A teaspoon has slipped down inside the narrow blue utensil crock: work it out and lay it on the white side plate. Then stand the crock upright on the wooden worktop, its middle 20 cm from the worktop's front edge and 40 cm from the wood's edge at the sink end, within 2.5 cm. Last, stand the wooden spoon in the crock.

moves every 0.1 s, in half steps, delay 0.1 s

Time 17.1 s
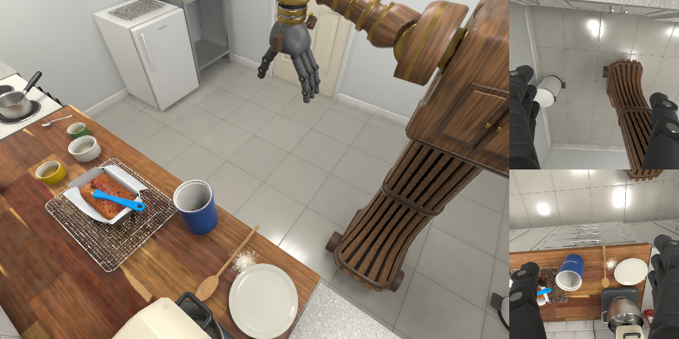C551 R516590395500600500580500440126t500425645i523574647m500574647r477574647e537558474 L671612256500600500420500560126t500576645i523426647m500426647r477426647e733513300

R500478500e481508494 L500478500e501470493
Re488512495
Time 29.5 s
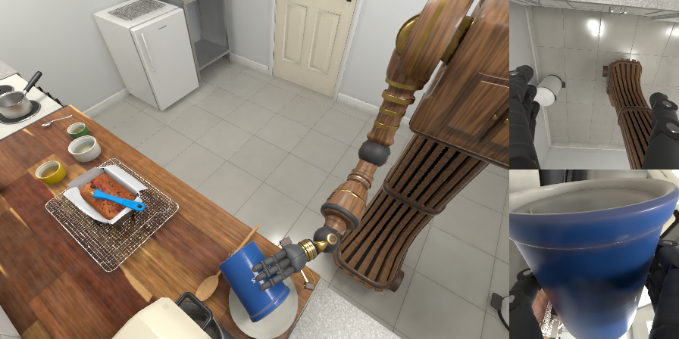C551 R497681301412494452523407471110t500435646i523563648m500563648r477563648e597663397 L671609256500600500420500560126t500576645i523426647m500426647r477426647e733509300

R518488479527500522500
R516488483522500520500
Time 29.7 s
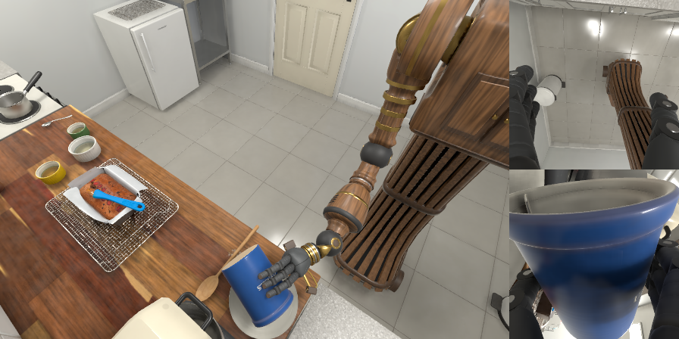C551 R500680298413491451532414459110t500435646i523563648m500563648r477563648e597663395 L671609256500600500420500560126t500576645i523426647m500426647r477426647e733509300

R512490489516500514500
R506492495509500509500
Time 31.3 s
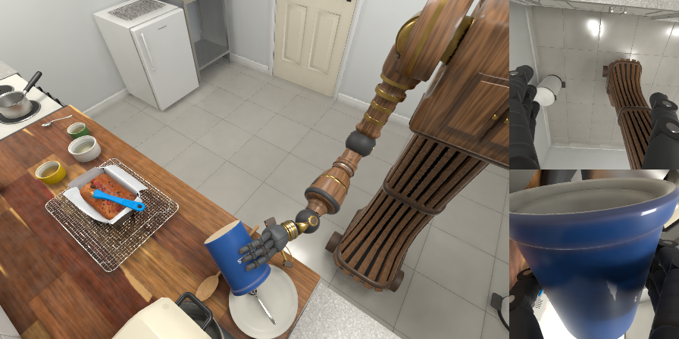C551 R483678319413490451534416457110t500435646i523563648m500563648r477563648e586665414 L671609256500600500420500560126t500576645i523426647m500426647r477426647e733509300

R485478523493500495500
R493484513
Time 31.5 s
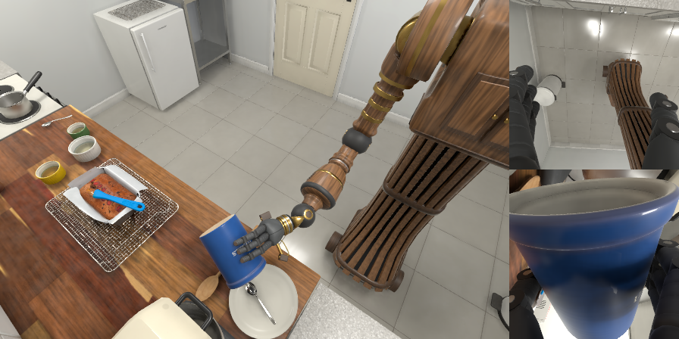C551 R481676322413491451532414459110t500435646i523563648m500563648r477563648e585664416 L671609256500600500420500560126t500576645i523426647m500426647r477426647e733509300

hold
hold
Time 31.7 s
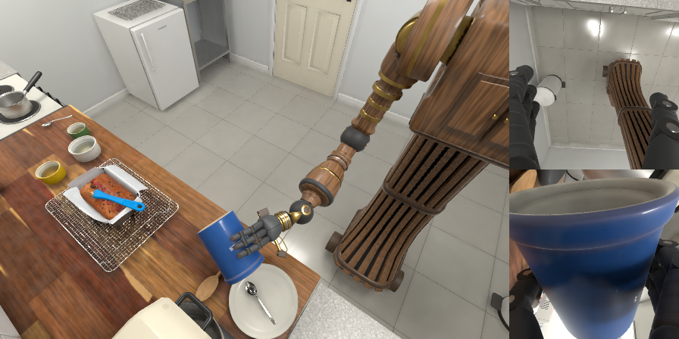C551 R480675323413491451531414460110t500435646i523563648m500563648r477563648e585664417 L671609256500600500420500560126t500576645i523426647m500426647r477426647e733509300

hold
hold
R504492503
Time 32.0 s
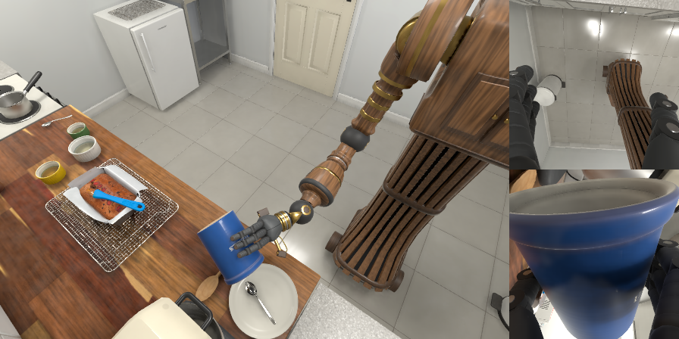C551 R480675323413491452531414460110t500435646i523563648m500563648r477563648e585664417 L671609256500600500420500560126t500576645i523426647m500426647r477426647e733509300

hold
hold
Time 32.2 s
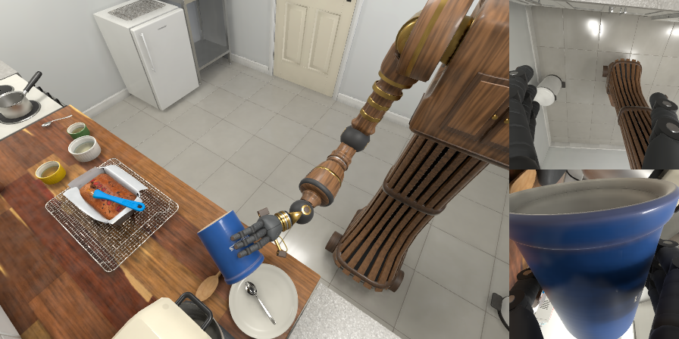C551 R480675323413491452531414460110t500435646i523563648m500563648r477563648e585664417 L671609256500600500420500560126t500576645i523426647m500426647r477426647e733509300

hold
R493492504489502497500
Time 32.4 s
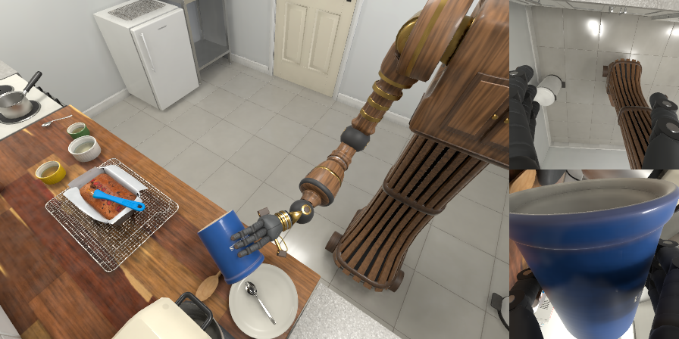C551 R480675323413491452531414460110t500435646i523563648m500563648r477563648e585664417 L671609256500600500420500560126t500576645i523426647m500426647r477426647e733509300

R485490506477504490500
R476486506465504484500
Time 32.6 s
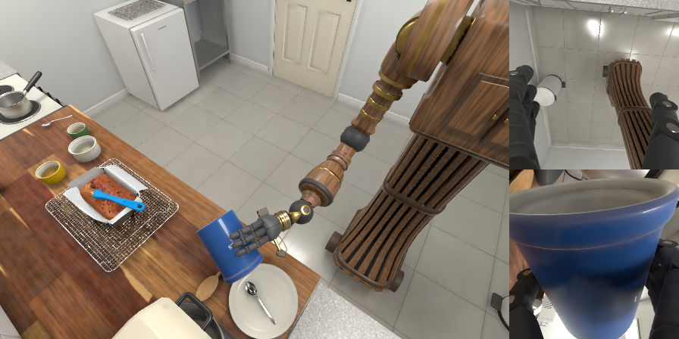C551 R478674324412491454525408471110t500435646i523563648m500563648r477563648e584664416 L671609256500600500420500560126t500576645i523426647m500426647r477426647e733509300

R471486506459504483500
R468486508459506481500
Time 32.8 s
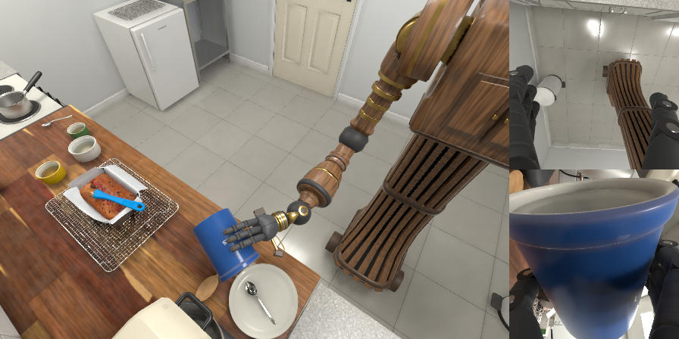C551 R475673325411490457520404482110t500435646i523563648m500563648r477563648e582664415 L671609256500600500420500560126t500576645i523426647m500426647r477426647e733509300

R468486508459506481500
R470484507459506481500
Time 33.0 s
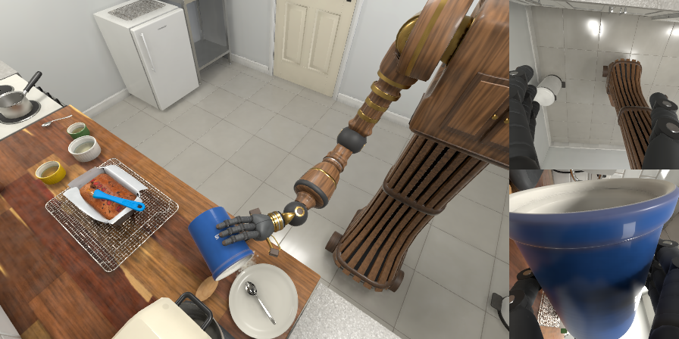C551 R471672325409490460512401498110t500435646i523563648m500563648r477563648e579663413 L671609256500600500420500560126t500576645i523426647m500426647r477426647e733509300

R471486509459504481500
R471488509459504481500
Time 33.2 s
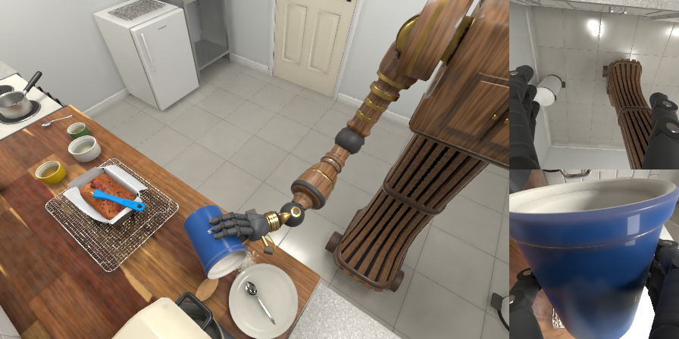C551 R467671327407492464502402518110t500435646i523563648m500563648r477563648e577662412 L671609256500600500420500560126t500576645i523426647m500426647r477426647e733509300

R468490508458506479500
R468492508458506479500
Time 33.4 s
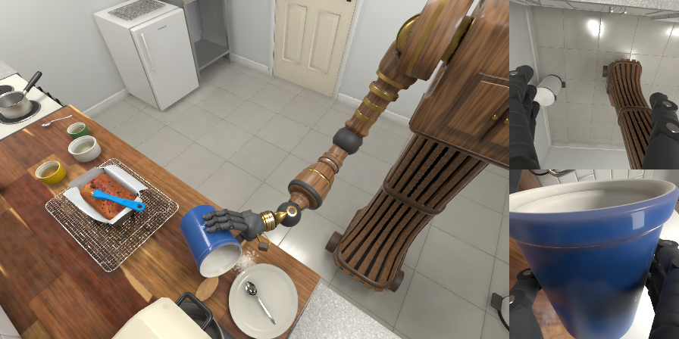C551 R463671327406494467494406534110t500435646i523563648m500563648r477563648e575661410 L671609256500600500420500560126t500576645i523426647m500426647r477426647e733509300

R470494507459506481500
R471498509459506481500
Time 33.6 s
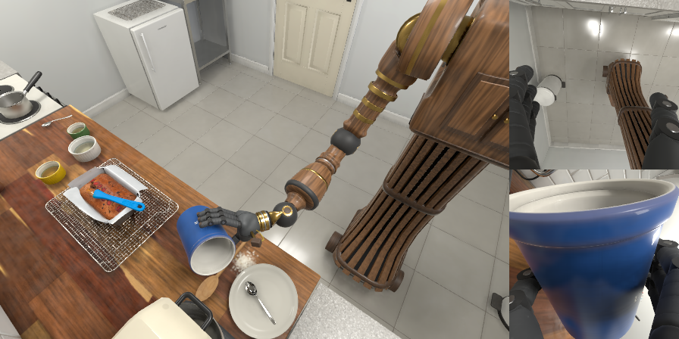C551 R460671328405496470490412545110t500435646i523563648m500563648r477563648e572660409 L671609256500600500420500560126t500576645i523426647m500426647r477426647e733509300

R470498507456506480500
R468502508456506480500
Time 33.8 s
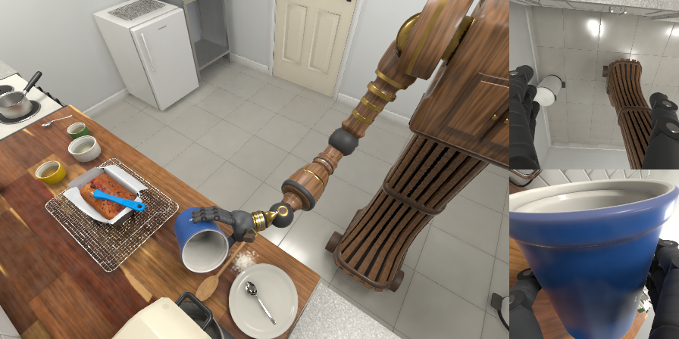C551 R455672329404499473483425564110t500435646i523563648m500563648r477563647e570659407 L671609256500600500420500560126t500576645i523426647m500426647r477426647e733509300

R468502508459506481500t500537501m500489502
R469506509459506481500
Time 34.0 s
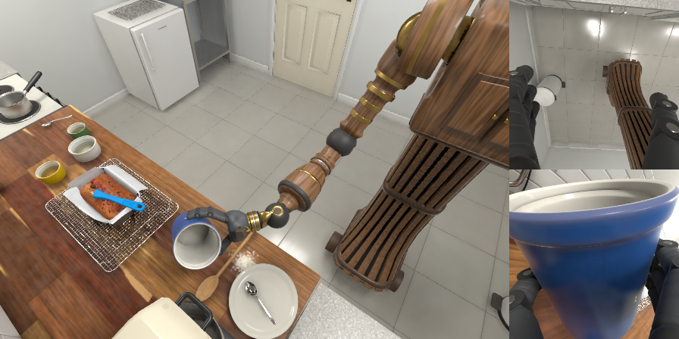C551 R452673330403501475480434573110t500435646i523563648m500563648r477564647e567657406 L671609256500600500420500560126t500576645i523426647m500426647r477426647e733509300

R469508509459506481500
R470510507458506479500
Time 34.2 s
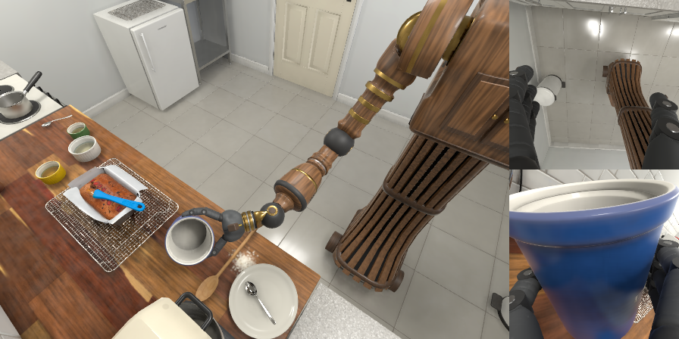C551 R449675331403505476477449583110t500435646i523563648m500564648r477564647e565656405 L671609256500600500420500560126t500576645i523426647m500426647r477426647e733509300

R470508507458506479500
R468510508459506481500
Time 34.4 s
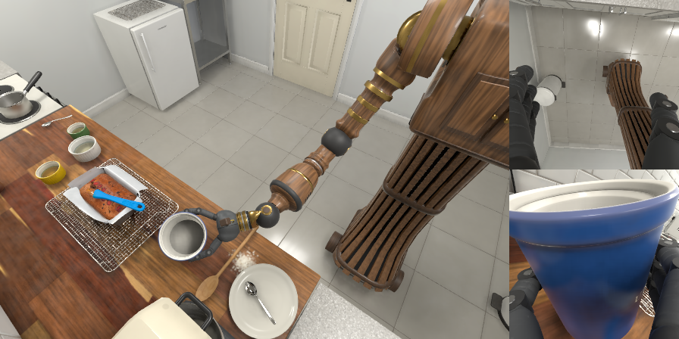C551 R445676331403509477476465591110t500436646i523564648m500564648r477564647e562654403 L671609256500600500420500560126t500576645i523426647m500426647r477426647e733509300

R469510509459506481500
R472514508461506482500
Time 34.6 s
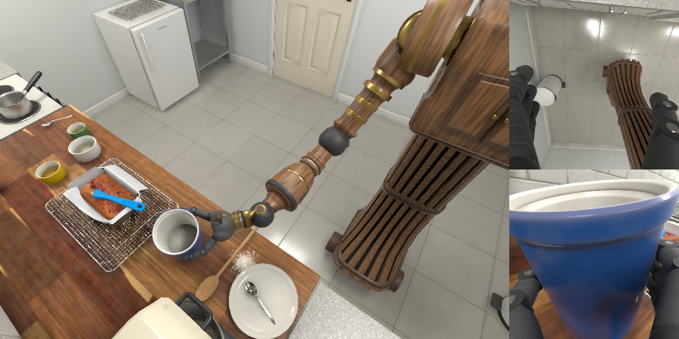C551 R440679332403514478476486596110t500436646i523564647m500565647r477565647e559652402 L671609256500600500420500560126t500576645i523426647m500426647r477426647e733509300

R477518508468504485500i500486502m500486502
R488526504482502491500
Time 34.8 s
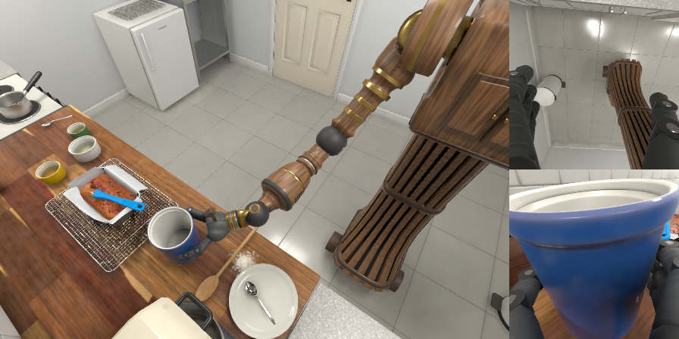C551 R438681333404516478477496597110t500437646i523564647m500565647r477565647e557651401 L671609256500600500420500560126t500576645i523426647m500426647r477426647e733509300

R498532501494500497500
R504524500t500534500r500483503
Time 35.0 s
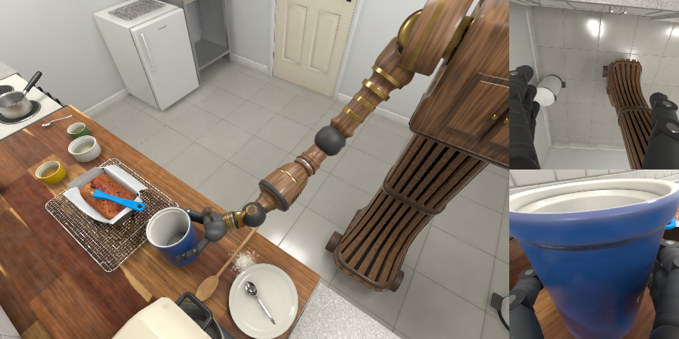C551 R437685333404517477477500597110t500437646i523565647m500565647r477566647e556650399 L671609256500600500420500560126t500576645i523426647m500426647r477426647e733509300

R503510501
R503502501
